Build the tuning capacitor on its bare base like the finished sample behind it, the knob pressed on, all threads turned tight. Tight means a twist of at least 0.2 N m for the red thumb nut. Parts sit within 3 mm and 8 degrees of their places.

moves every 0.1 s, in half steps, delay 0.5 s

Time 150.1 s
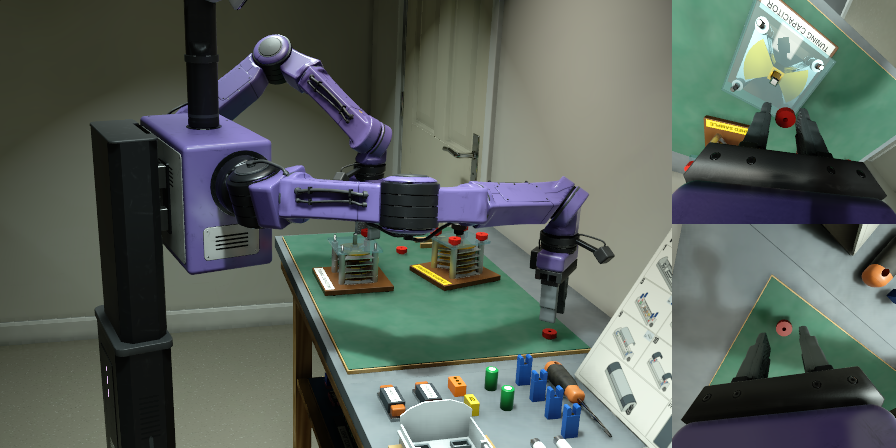C518 R603656600500600500446500416042e530591560 L520644678500600500429499570036e466553731

hold
L500500500498508499500
L500500500498548499500e507518526
L500500500498592499500
L500500500498626499500e518550555
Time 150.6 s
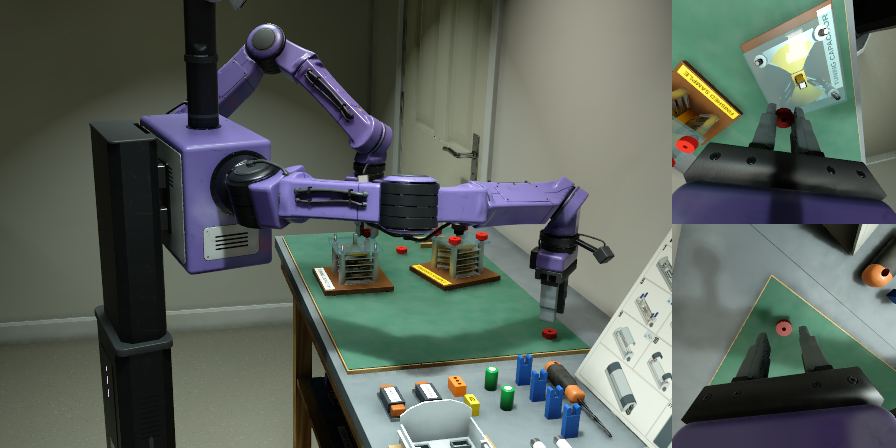C518 R603656600501600500446500416042e530591560 L520644678499600500407499536023e465548726

L500500500498638499500
L503500499498640499500e519560554
L503500499498640499500
L501500498498638499500e519562544
L501500498499638502500
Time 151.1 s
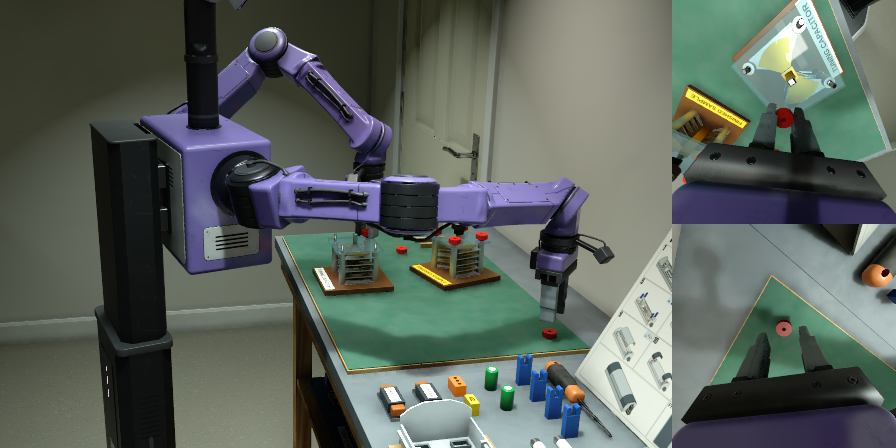C518 R603656600500600500446500416042e530591560 L520644678499600500431499572023e466553731

L501500498499638502500e516564534
L499500497499640502500
L501500496499640502500e514564526
L501500496499640502500
L499500494499640502500e511564519
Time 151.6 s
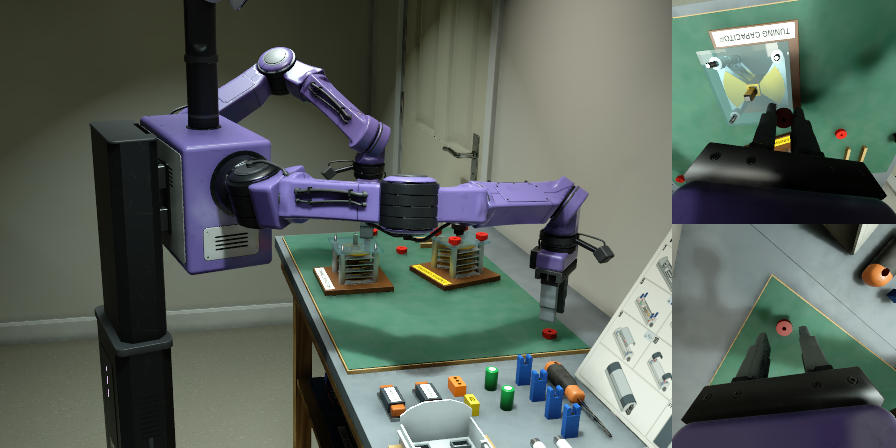C518 R603656600501600500446500416042e530591560 L520644679500600501529499596023e470565741

L499500494499640502500
L498500496499640502500e509562511
L498500496499640502500
L496500495499638502500e507562507
L496500495499638502500
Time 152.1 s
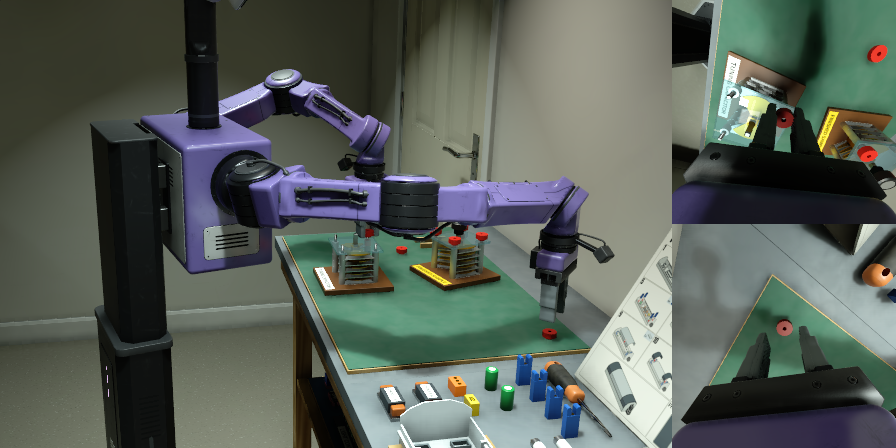C518 R603656601500600500446500416042e530591560 L521644679500600501598499522023e473578746

L496500495499640502500e506562502
L496500495499640502500e508560498
L496500495500640500500e505560496
Re502498501 L495500497500640500500e506558492
L495500497500640500500e504562486
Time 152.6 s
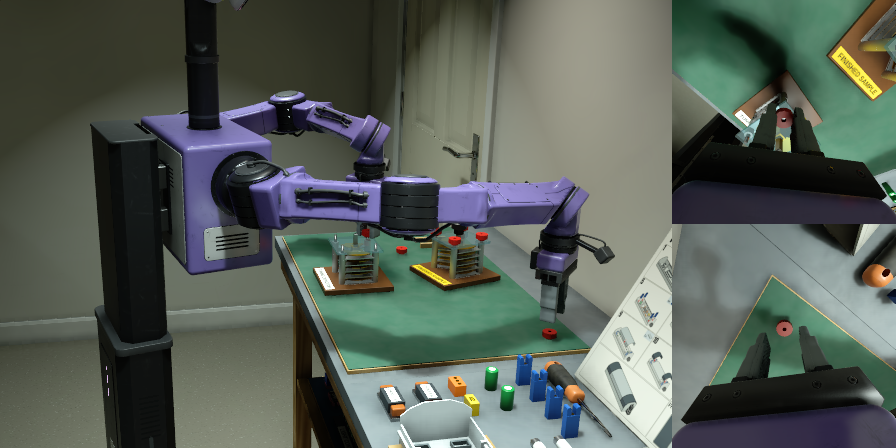C518 R603656600500600500446500416042e530591560 L521644679501600500567500426023e474591749

L497500498500640500500
L497500498500640500500e503560481
L497500498500632500500
L498500499500594500500
L498500499500548500500
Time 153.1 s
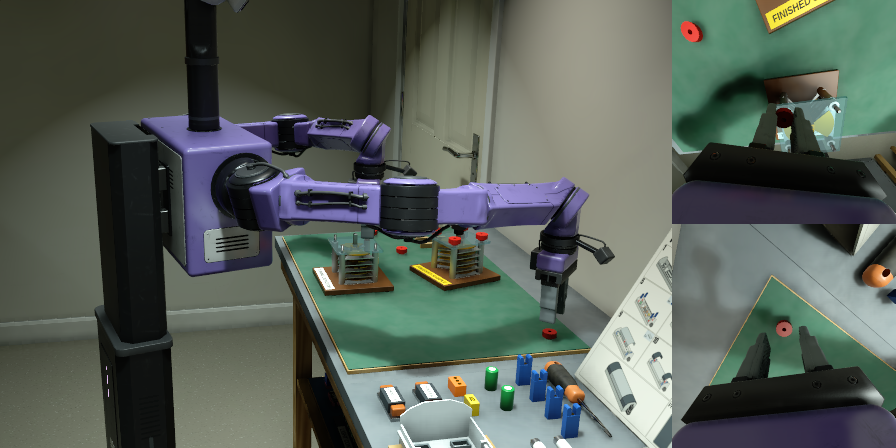C518 R604656600500600500446500416042e530591560 L521644678500600500468500405023e475604748

hold
hold
hold
L498500499500500500513
hold
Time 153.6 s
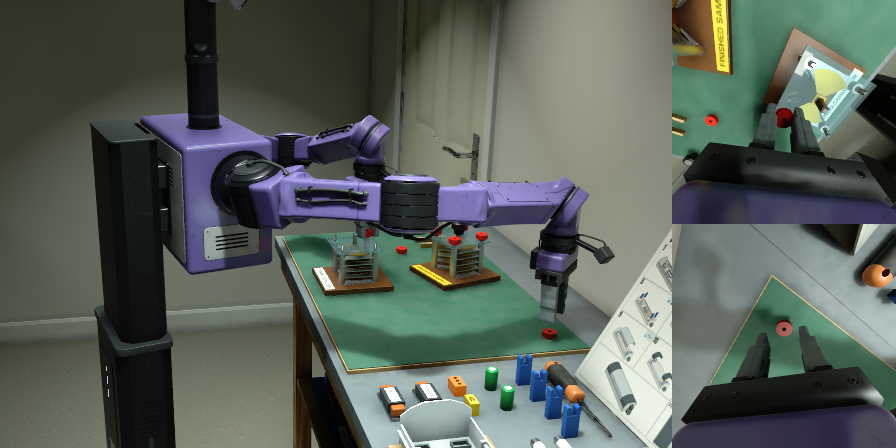C518 R603656600500600500446500416042e530591560 L520644678500600500409500459023e475613745

hold
L500500500
L500500500500474500500
L500500500500430500500e501476506
L500500500500388500500
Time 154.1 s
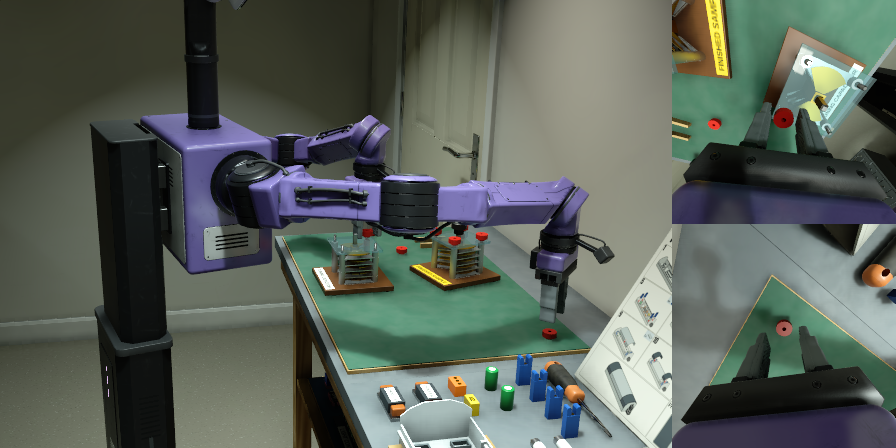C518 R603656600500600500446500416042e530591560 L520644678500600500408500460036e475613745

L500500500500368500500e500446514
L502500501500362500500e499446512
L500498500500360500500
L500498500500360500500e499444509
L499500502500360500500
L499500502500362500500e495444504
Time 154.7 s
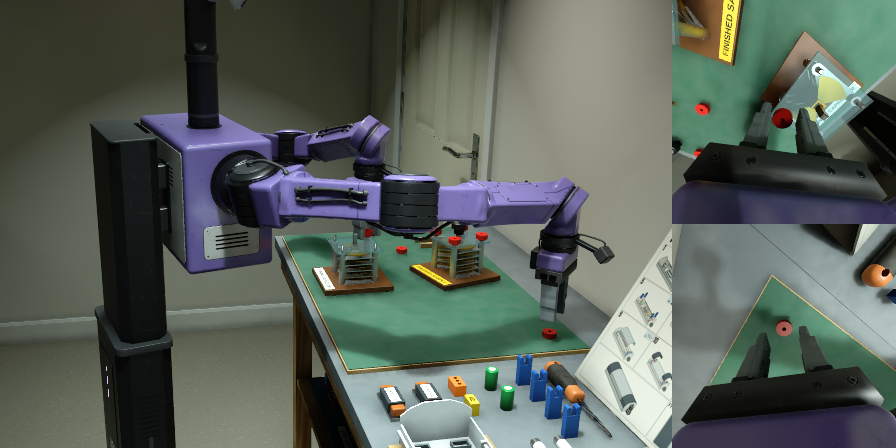C518 R603656600500600500446500416042e530591560 L520644678500600500434500425036e475607747

L500498500500362500500e494444501
L500498500500362500500
L500498500500360500500e493444496
L500500500500360500500
L498500499500362500500e494450491
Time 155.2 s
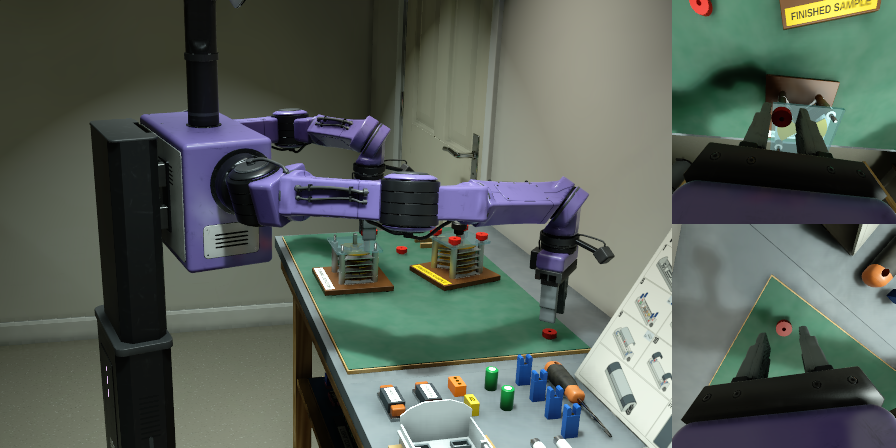C518 R603656600500600500446500416042e530590560 L520644678500600500533500406036e475594748

L500498500500362500500
L500498500500362500500e490444486
L500500500500360500500
L497500501500360500500e487444479
L499500502500360500500
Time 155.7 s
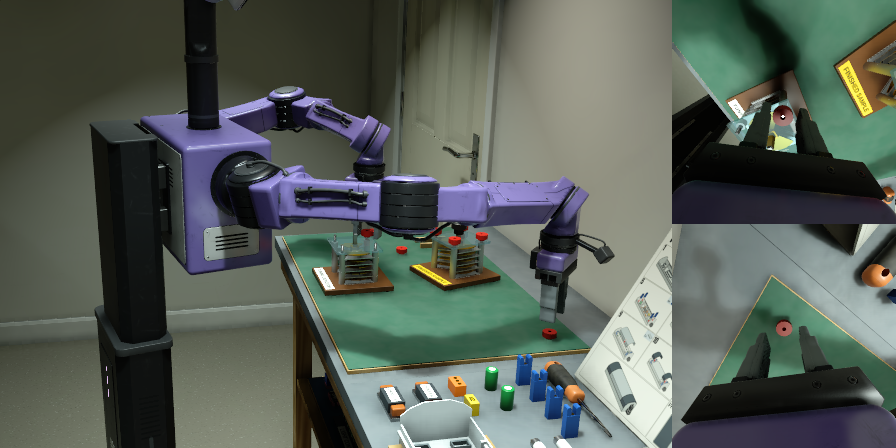C518 R603656600500600500446500416042e530591560 L520644678500600500598500482036e473582747

L499498502500362500500e488448475
L500498500500362500500
L500498500500362500500e486446467
L500500500500360500500
L500500500500360500500e483448457
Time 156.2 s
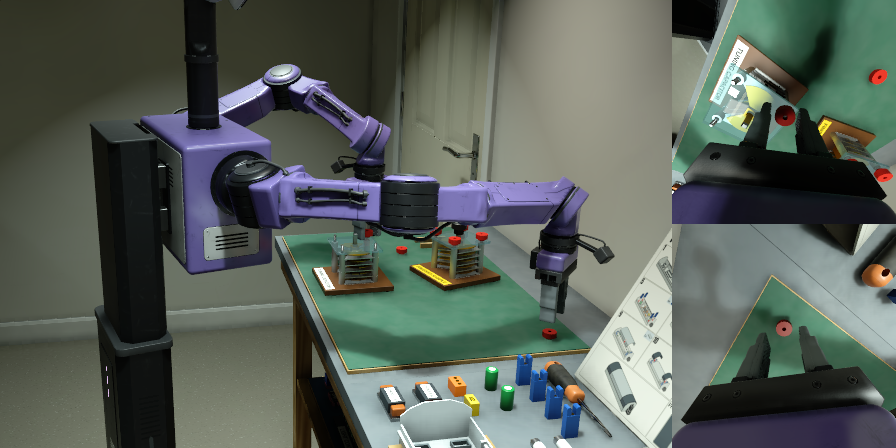C518 R603656600500600500446500416042e530591560 L520644678500600501564500577036e471569743

L500500500500362500500
L500498500500362500500e480452451
L500498500500386500500
L500500500500430500500
L499500502500472500477
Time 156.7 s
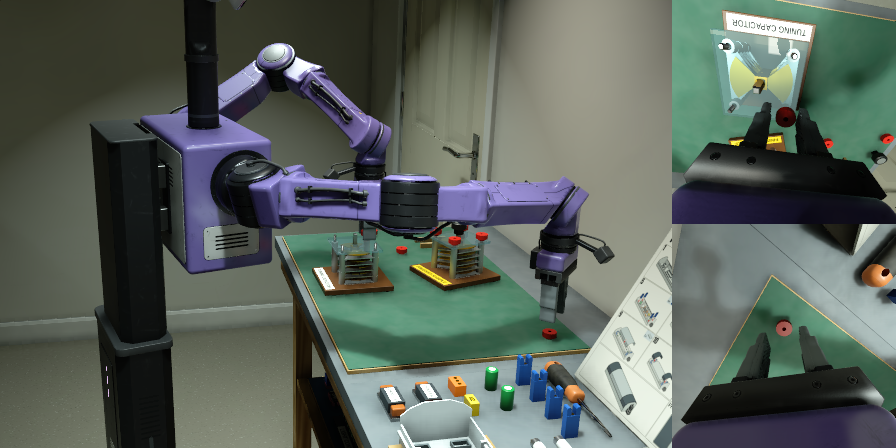C518 R603656600500600500446500416042e530591560 L520644678500600500464500593036e468556734

hold
hold
hold
L500500500498528499500
L500500500498572499500e511526534
